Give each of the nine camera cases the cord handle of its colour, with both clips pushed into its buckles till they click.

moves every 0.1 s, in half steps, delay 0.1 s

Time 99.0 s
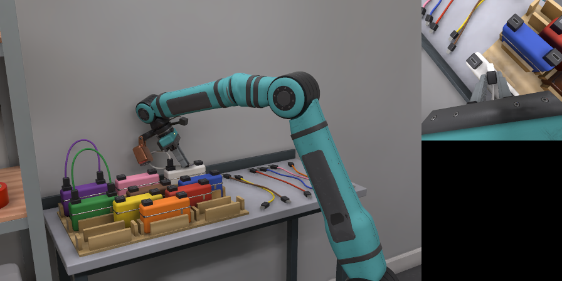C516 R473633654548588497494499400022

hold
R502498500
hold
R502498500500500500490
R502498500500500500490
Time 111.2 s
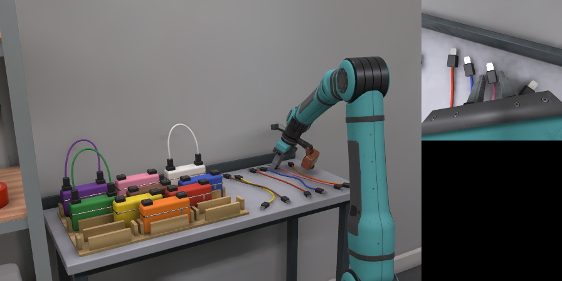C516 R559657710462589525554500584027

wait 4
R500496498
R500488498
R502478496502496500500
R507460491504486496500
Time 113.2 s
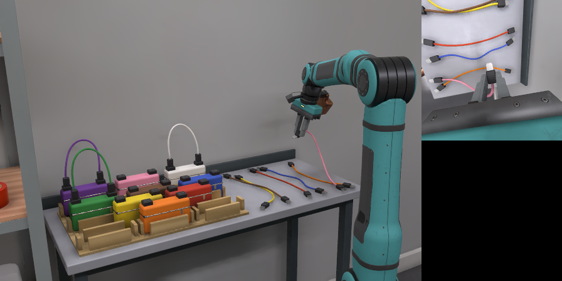C516 R583612682481597514432477569019

R601410371510404475500
R605420367508406475500
R607426366508406477500
R605430369506408479500
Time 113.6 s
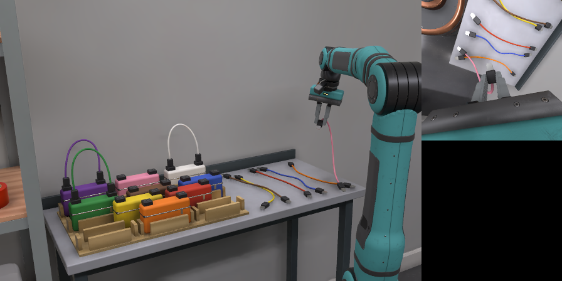C516 R599599662488599511404485525019

R600426375504408483500
R587414391505412485500
R573402410503416488500
R554396434503426490500
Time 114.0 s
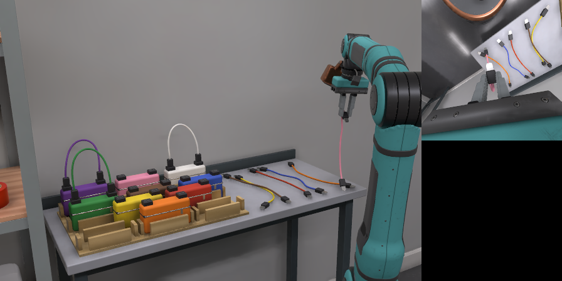C516 R614587643492599510403494476019

R538396454503438492500
R521408474501452494500
R511424487502466496500
R506450495
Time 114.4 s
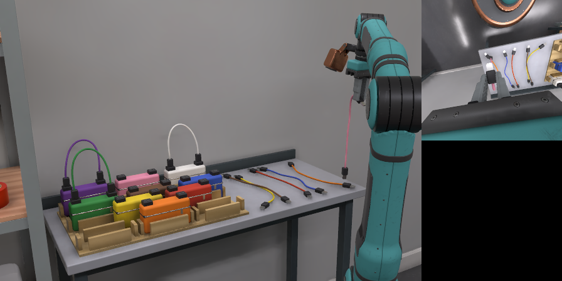C516 R620571636493599509416499446019

R502472498500490498500
hold
R502496498500498500500
R502498498
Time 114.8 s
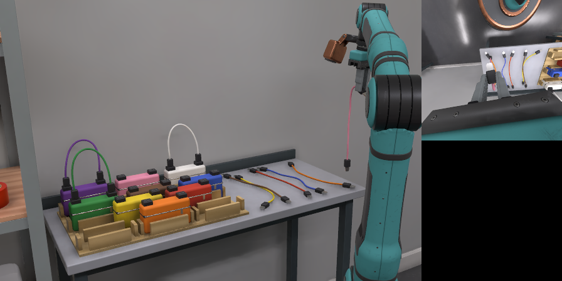C516 R620567636494599508420500440019

hold
hold
hold
hold
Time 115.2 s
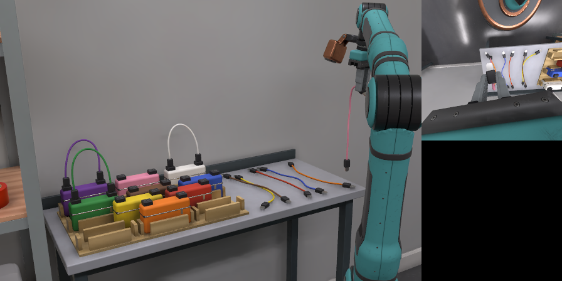C516 R620567636494599508420500440019

R496478498500496500500
R490456499500492500500
R478424500500482500500
R466402501500474498500
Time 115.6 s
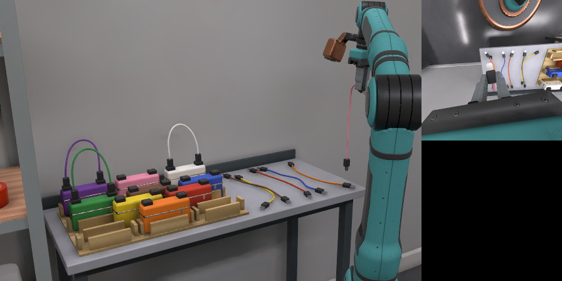C516 R619563636494599508421500438019

R452400503500464498500
R436416506500458498500
R418444506498454500500
R400470506498452500500
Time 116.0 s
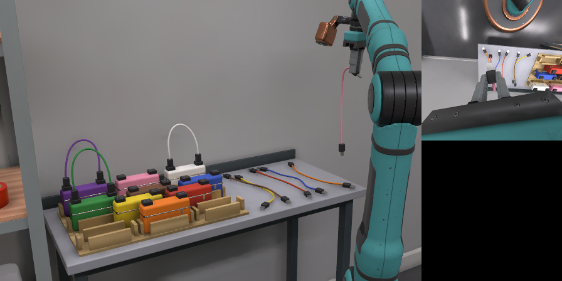C516 R611549637494600507434501425019

R382486506498452500500
R364494506500452500500
R348496503500452500500
R335498503500452502500
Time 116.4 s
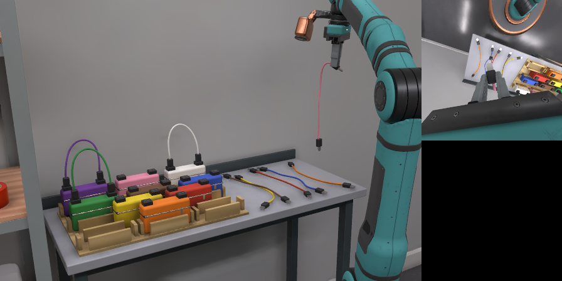C516 R593547639493600504456501410019

R325500504498452502500
R321500504498452502500
R318500505498452502500
R318500505498452504500
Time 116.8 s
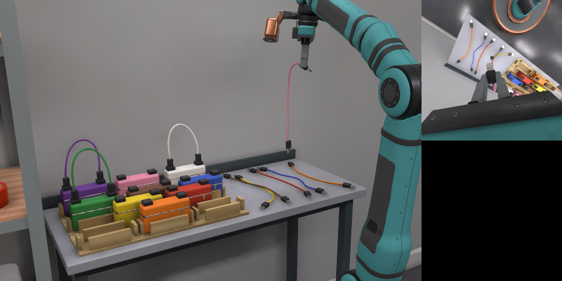C516 R566546640493600502480501402019

R316498505498452504500
R314500505498452504500
R312500505498452504500
R312500505498452504500
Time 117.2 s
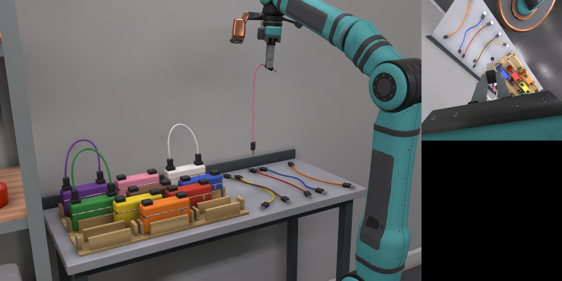C516 R538546641492600500506500400019

R310500505500452504500
R309500503500454504500
R309500501500460504500
R311500497498468504500
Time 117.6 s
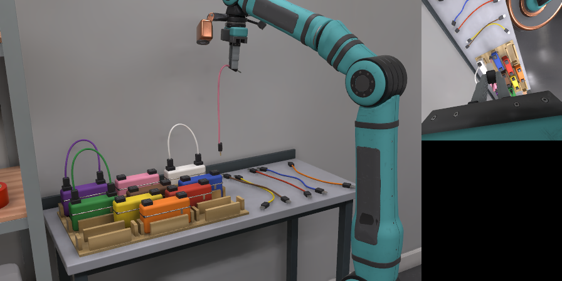C516 R509547642491600497531500405019

R318500492498478504500
R328500489
R342498488500494502500
R358500488
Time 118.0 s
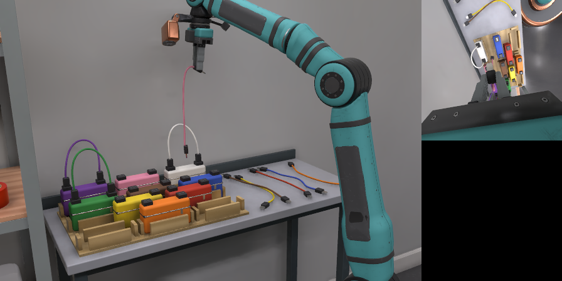C516 R480547641491599496542500409019

R376506491
R395514491
R415526493
R431534493
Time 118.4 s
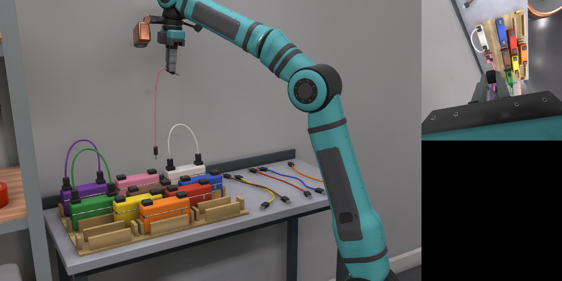C516 R461548639490599496543501410019

R451534495
R466528497
R482518498
hold
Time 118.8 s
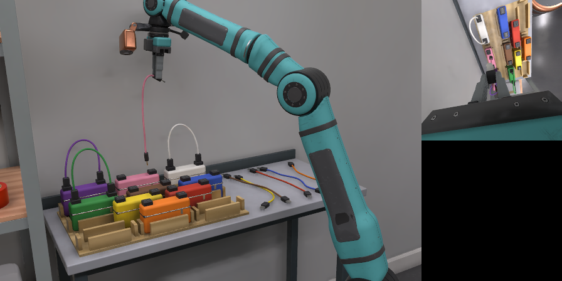C516 R452553639490599496543501410019

hold
hold
hold
hold
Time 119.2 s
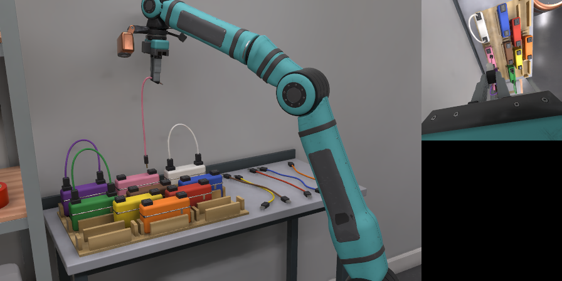C516 R452554639490599496543501410019

hold
R504498502
R506498503
hold
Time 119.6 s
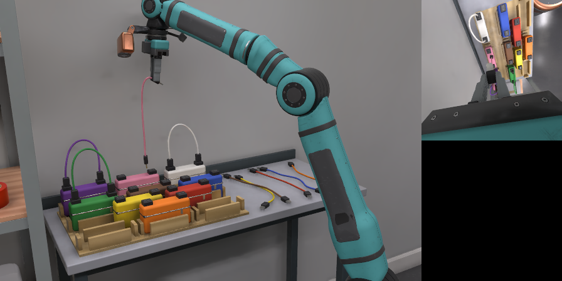C516 R452554639490599496543501410019

hold
hold
hold
R500504502500492500500
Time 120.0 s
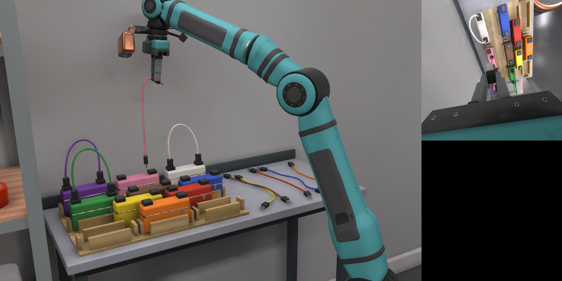C516 R452554639490599496543501410019

R496512504500484500500
R486528503498476502500
R474544499495472507500
R457564494491472511500
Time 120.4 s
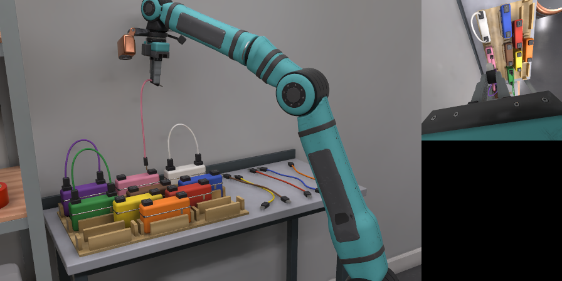C516 R450558640490599494552500415019

R441580492488478517500
R427592489486498524500
R418598488485522530500
R419596490485552532500
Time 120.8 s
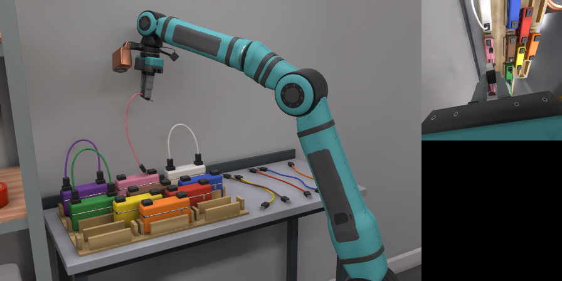C516 R439572638480597487556500417019

R421590494487574533500
R431582495491596533500
R443574496497610530500
R455564493501616526500
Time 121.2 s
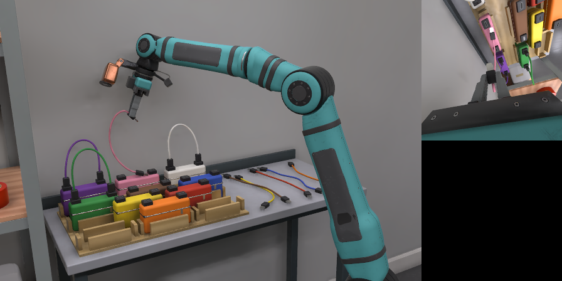C516 R428586638461592495515501401019

R463556492502616524500
R469556489506608523500
R474556487513598525500
R478560482519590526500
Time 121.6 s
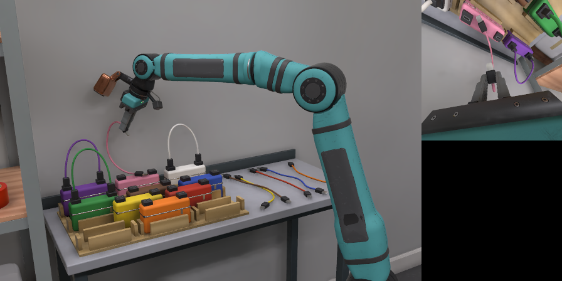C516 R422596637456587523456501410019

R484562480523582528500
R486566477527572531500
R487572475532564533500
R491576473538552534500
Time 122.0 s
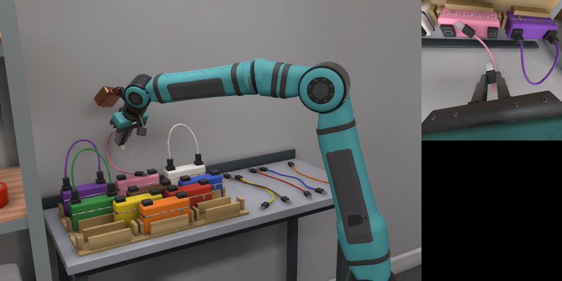C516 R419607634459575552423502436019

R497578470541542532500
R501568472539528530500
R504556476535518525500
R504538481526508517500
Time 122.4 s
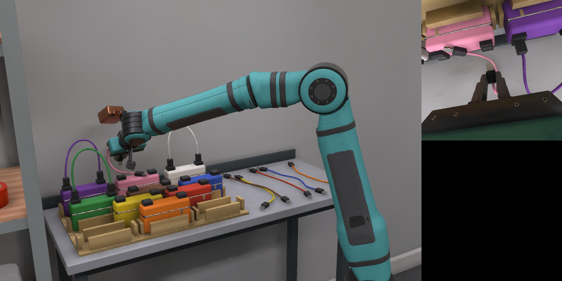C516 R419619629461555573412501452019

R505526485519504512500
hold
hold
hold
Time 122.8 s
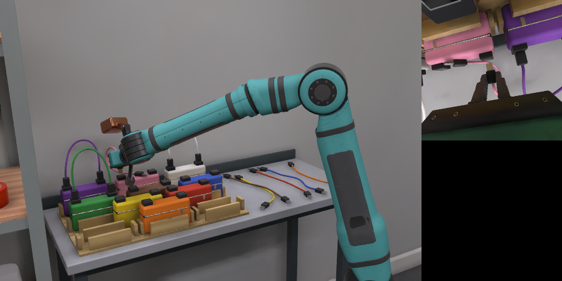C516 R419622628459547578411500454019

R504498500
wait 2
R504502502
R504510504
R504516504
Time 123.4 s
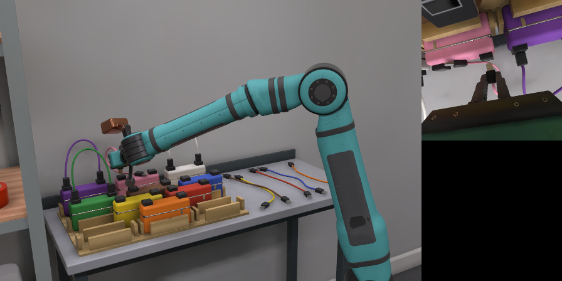C516 R419623628459547578411500454019

R504520504
R502520502
R502522502
R502526500
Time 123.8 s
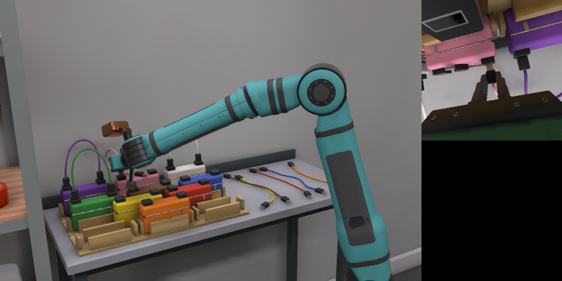C516 R420626628459546579411500454019

R504528500500498500500
R504524498
hold
R502508500
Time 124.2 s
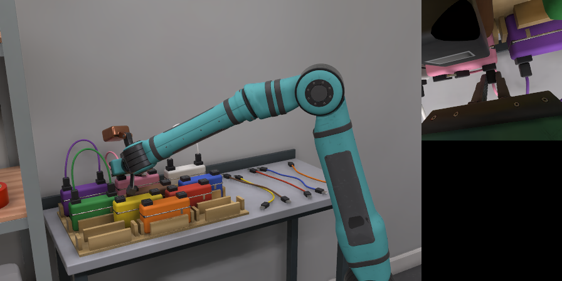C516 R420629628458545579412500453019

R502500500
R502498500
hold
hold
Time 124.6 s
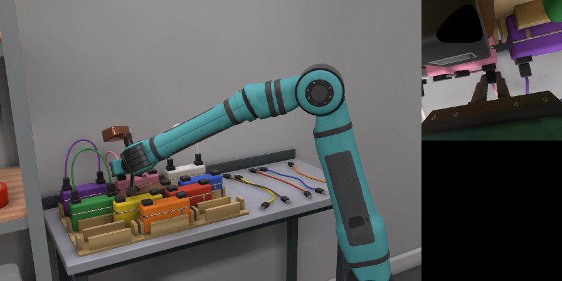C516 R420629628459546579412500453019

hold
R502496500500500500500
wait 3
R504496500500500500511
hold
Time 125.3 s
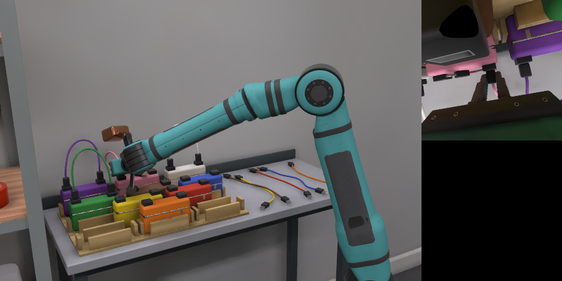C516 R419629628459546579411501453021

hold
R506494495
R507490489498500500500
R512478481
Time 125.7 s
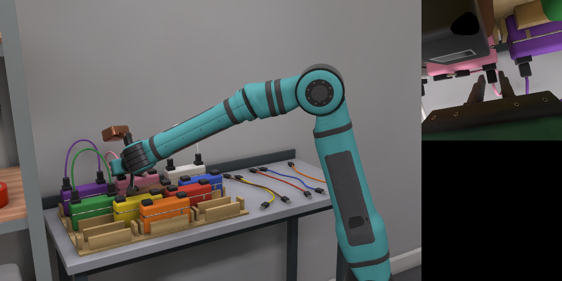C516 R420628628459546579411501453030

R517464474496498496500
R523452471489494489500
R527446473482490478500
R531448485472484467500
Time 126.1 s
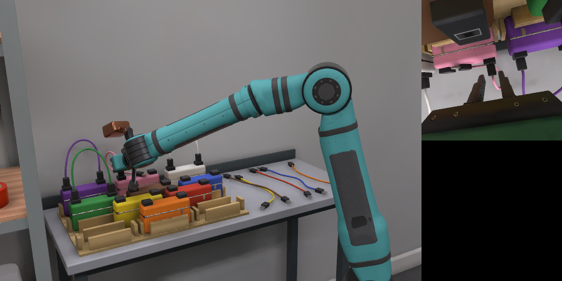C516 R423623624460551576413503452030

R530456495465478457500
R527468509459472450500
R524482520452468447500
R523494528448462445500
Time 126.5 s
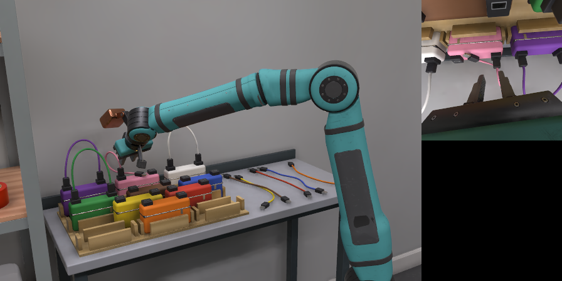C516 R427617624467574559421513440030

R524508534442456442500
R526516540436448440500
R526520540436448446500
R524522538441452454500
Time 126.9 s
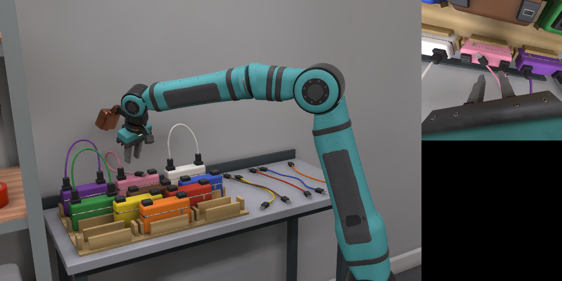C516 R430619630485595525443512419030

R521520530452462465500
R516518522463470474500
R512512515476482484500
R509506507487490491500
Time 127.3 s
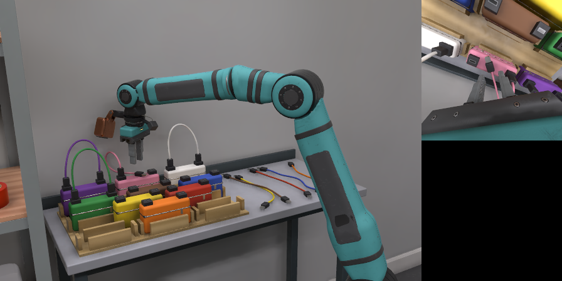C516 R433623634498600502460501408030

hold
hold
hold
hold
R504514500500502500497
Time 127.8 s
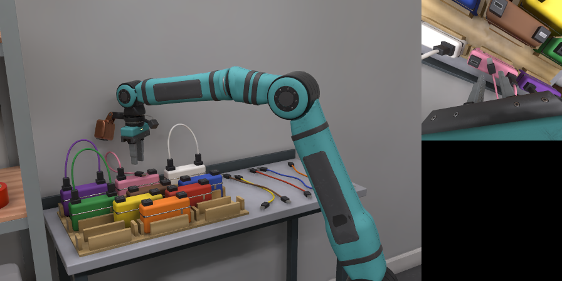C516 R433623635500600499462499407030

R504530500
R506548499502504500500
R506556499
R506550497
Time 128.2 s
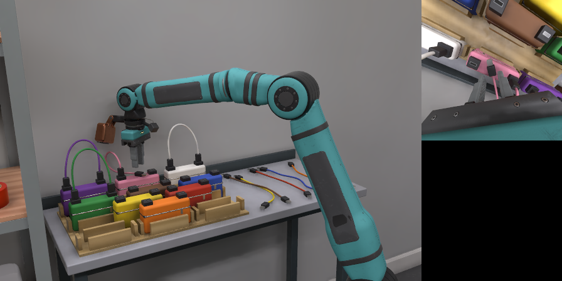C516 R434628635500600500461500408027

R504538498
hold
R502508500
hold
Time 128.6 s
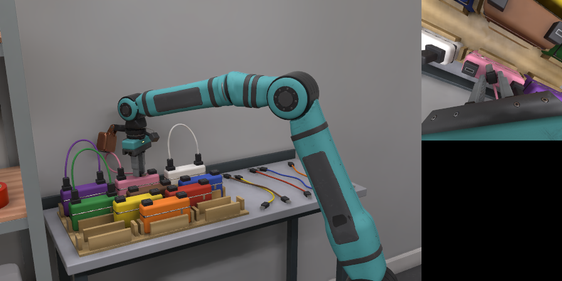C516 R434634634500600500460500408027

hold
hold
R504498500500502500473
hold
hold
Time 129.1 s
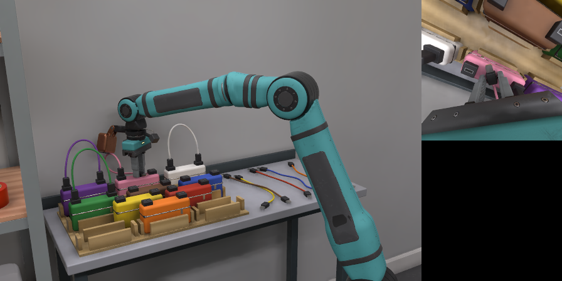C516 R434635634500600500460500408020

hold
R500496500500494502500
R498496498500484502500
R495494494500470500500
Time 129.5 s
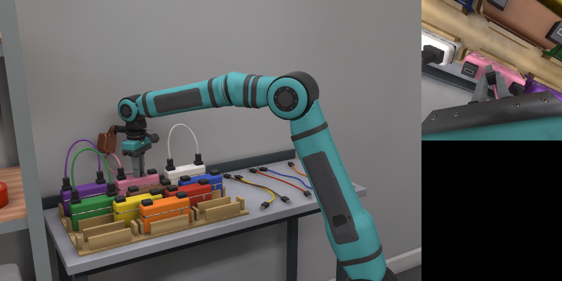C516 R434635634500600500462500408019

R493494491500454500500
R493496489500448500500
R493498489500452500500
R495498490500464500500
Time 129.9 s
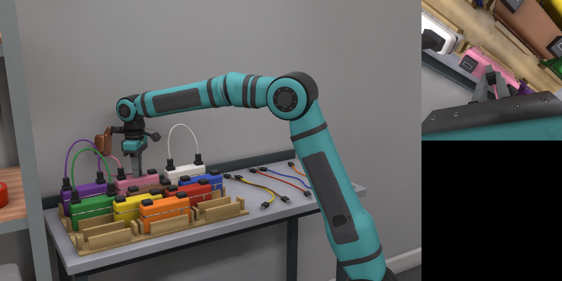C516 R432634633500600500486500401019

hold
hold
hold
hold
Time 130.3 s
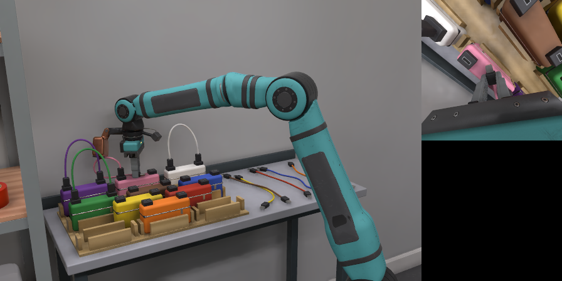C516 R432634632500600500495500400019

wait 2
R502498502500500500510
R502498500500500500507
hold
R502496500
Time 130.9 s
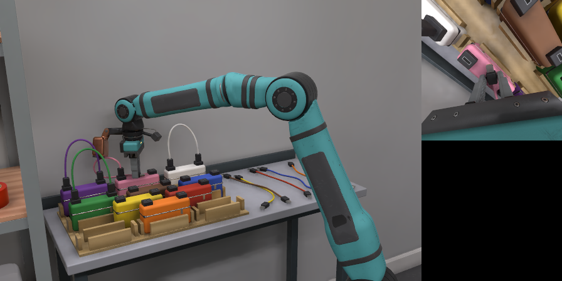C516 R432635632500600500495500400026

R502496500499500494500
R502494502498500480500
R502492502496500460500
R502490502495500436500
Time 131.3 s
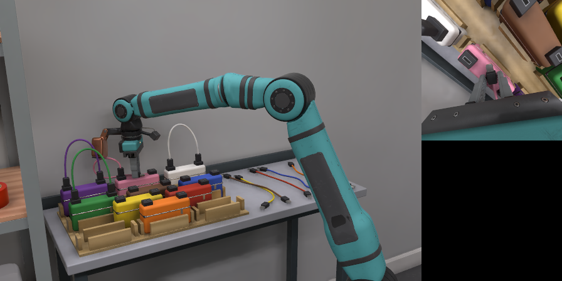C516 R432634632509600500495500400026

R500488500497500428500
R500488500497498432500
R500490498497500448500
R504496500
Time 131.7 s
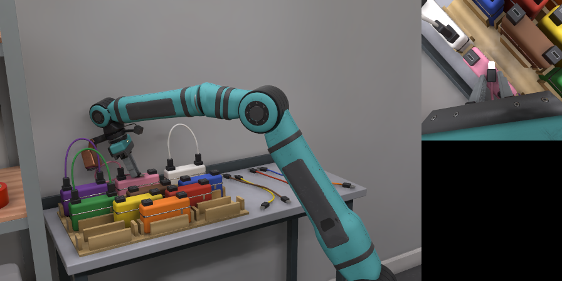C516 R431633632542591498496500400026

R504500500498500484500
hold
hold
hold
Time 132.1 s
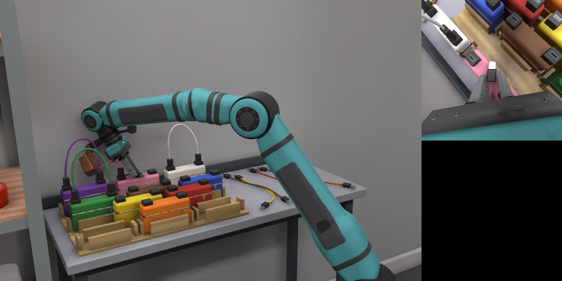C516 R431633632548587497495500400026

hold
hold
hold
hold
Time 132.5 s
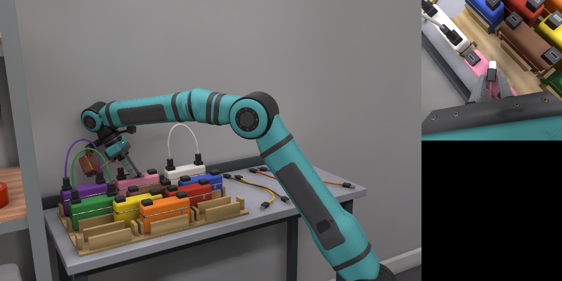C516 R431634632549587497496500400026

R502498500500500502474
hold
hold
R502498500500500500500
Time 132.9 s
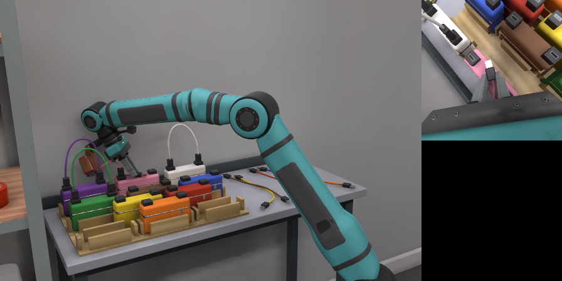C516 R431634632548588497496500400019

hold
hold
R504496500
R504490502502502504500
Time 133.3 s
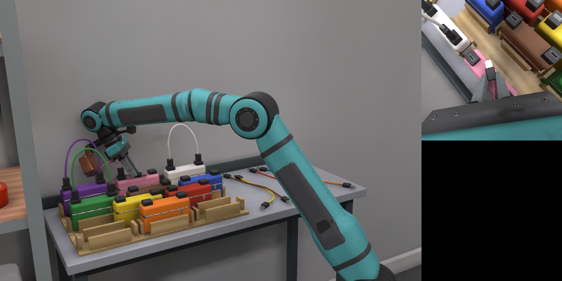C516 R431634632548587498496500400019

R506480501509504507500
R508468503520512516500
R511458505533518527500
R515450509548528541500
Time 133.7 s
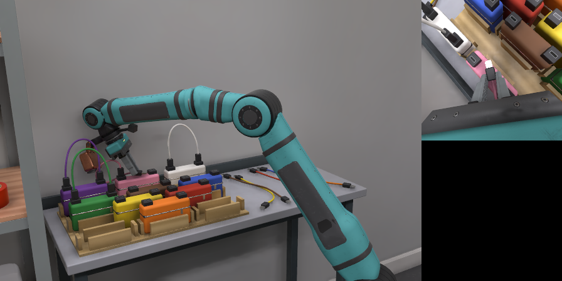C516 R432630633543590502490507401019

R519442512564536556500
R524444516574546573500
R528448519579550586500
R532458521574552597500
